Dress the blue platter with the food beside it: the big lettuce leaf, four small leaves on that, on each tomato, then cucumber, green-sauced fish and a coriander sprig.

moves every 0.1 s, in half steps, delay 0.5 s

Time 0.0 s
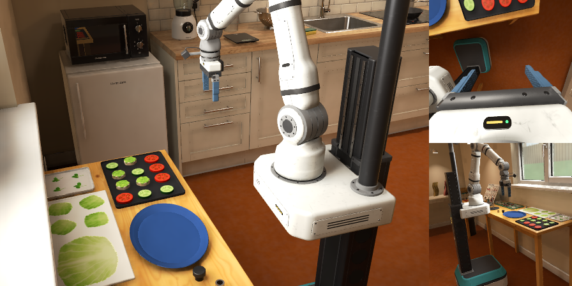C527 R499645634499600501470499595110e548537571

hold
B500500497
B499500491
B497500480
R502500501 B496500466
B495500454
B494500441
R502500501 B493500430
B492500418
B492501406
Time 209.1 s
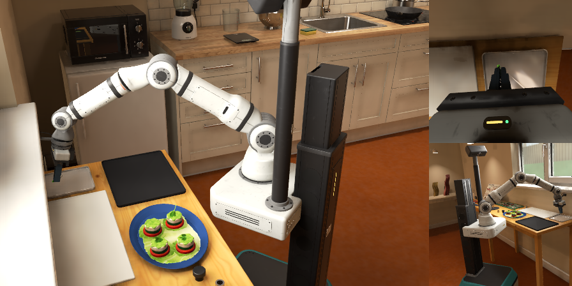C527 R366705589475596488459500591002e465609600

R597498434
R597500434
R596498436
R595498435
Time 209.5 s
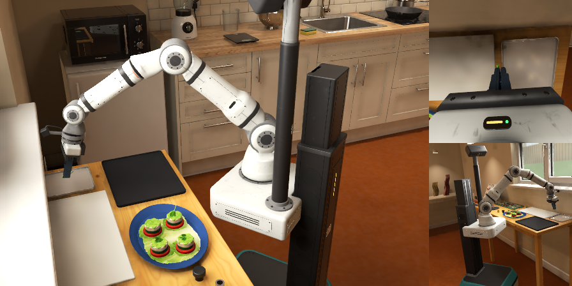C527 R381698579474596488459500591002e478595595

R595500435
R595500435
R596500436
R596500436
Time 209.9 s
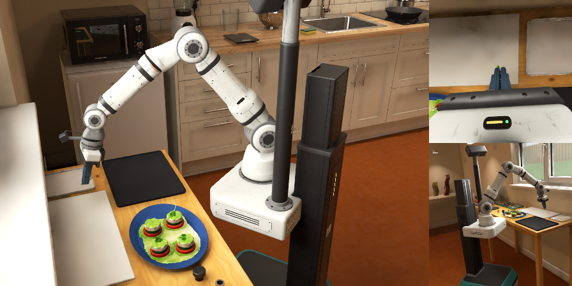C527 R401697565474596489459500591002e491586589

R597500434
R595500435
R593502434
R588510441
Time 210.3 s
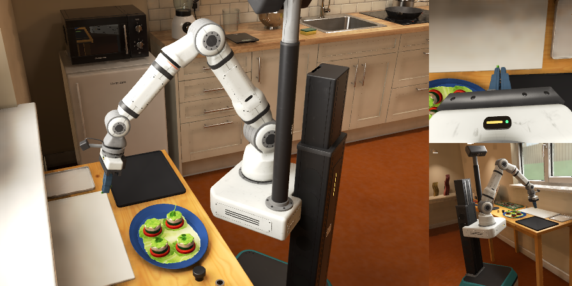C527 R420697552475596489459500591002e503580585

R578522447500500500500
R554538464
R528546480
R510538494
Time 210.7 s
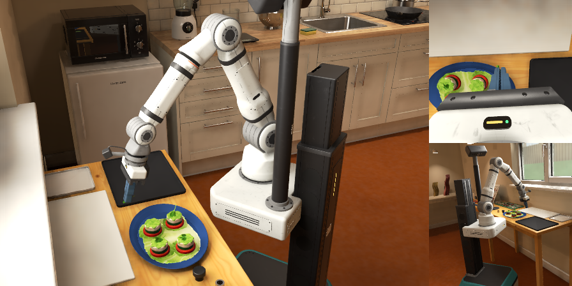C527 R440697538475596489459500591002e513577581

R503524499
R500510500
hold
hold
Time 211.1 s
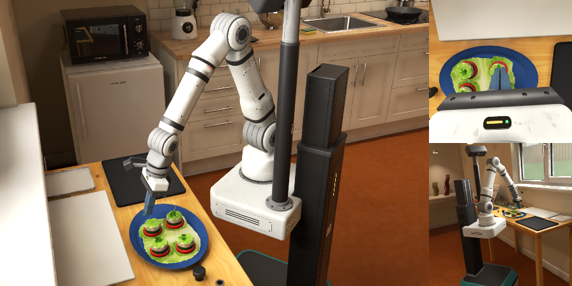C527 R454704528475596489459500591002e515577576

hold
hold
R500500500500500500511
hold
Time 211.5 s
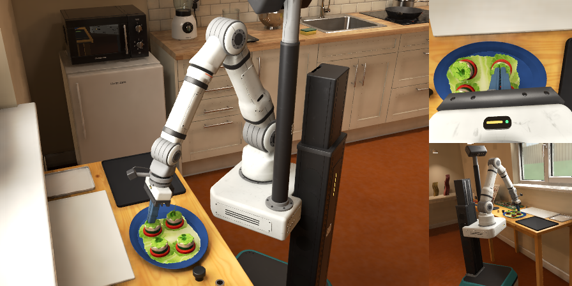C527 R454707528475596489459500591002e513578574

hold
hold
hold
hold
R500500500500500500517
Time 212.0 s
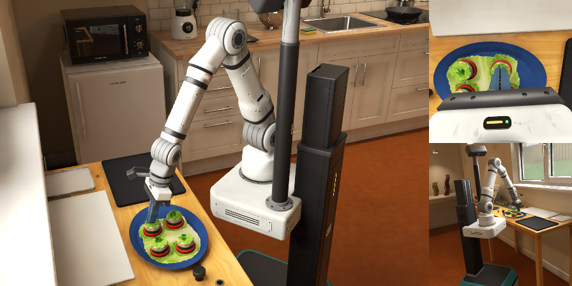C527 R454707528475596489459500591005e513578574

hold
hold
hold
hold
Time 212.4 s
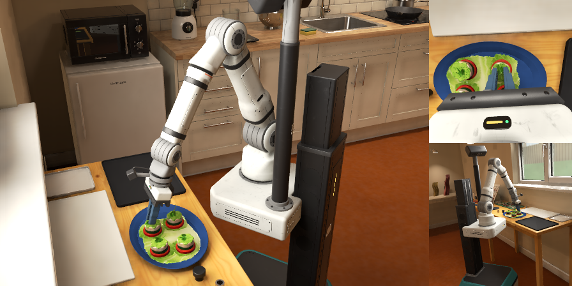C527 R454707528475596489459500591013e513578574

hold
hold
R502476501
R501448503500500500540
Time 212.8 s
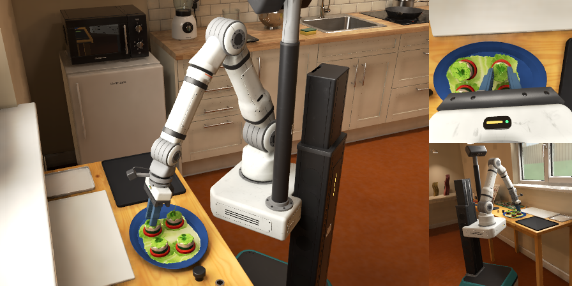C527 R454707528475596489459500591030e513579574

R507418508500500500540
R515404514500500500540
R526404520500500500540
R530414524500500500540
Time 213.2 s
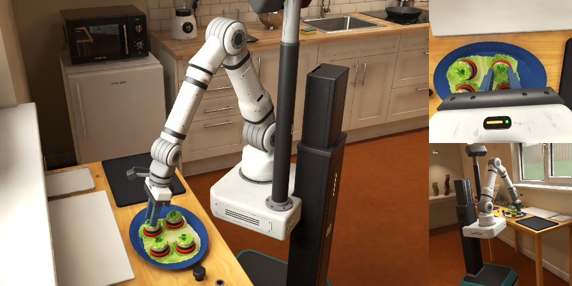C527 R454706528475596489459500591030e514578575

R527436522500500500540
R522454520501500498540
R513476511501500498533
hold
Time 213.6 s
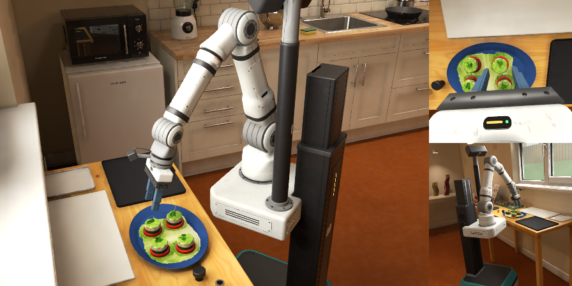C527 R458688531475596488459500591059e526572586

hold
hold
hold
hold
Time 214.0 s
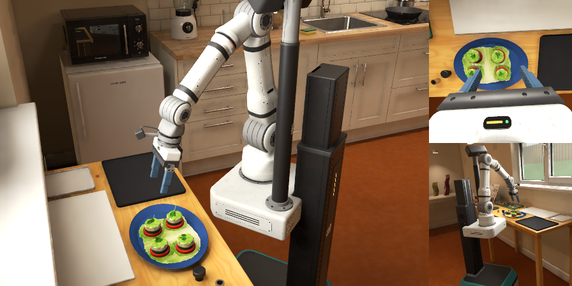C527 R462677535475596488459500591095e535569594

hold
hold
hold
hold
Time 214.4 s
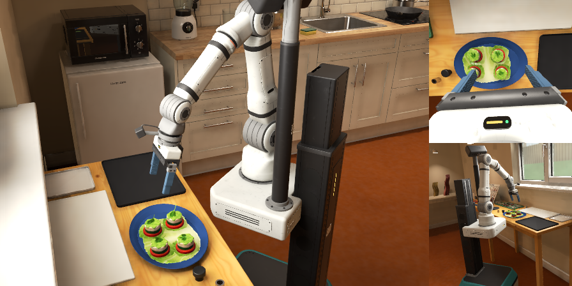C527 R462677535475596489459500591110e535569594

hold
hold
hold
hold
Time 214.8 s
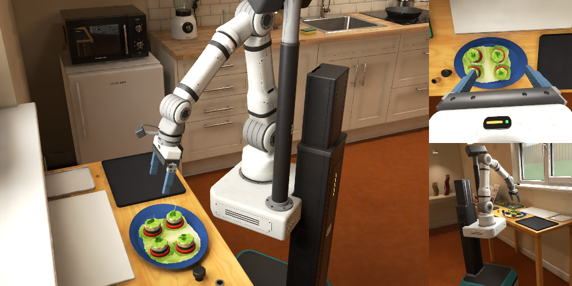C527 R462677535475596489459500591110e535569594

hold
hold
hold
hold
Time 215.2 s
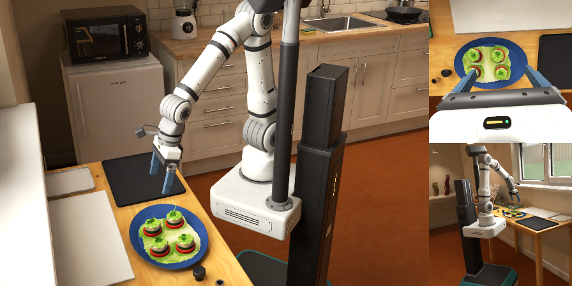C527 R462677535475596489459500591110e534569594

done
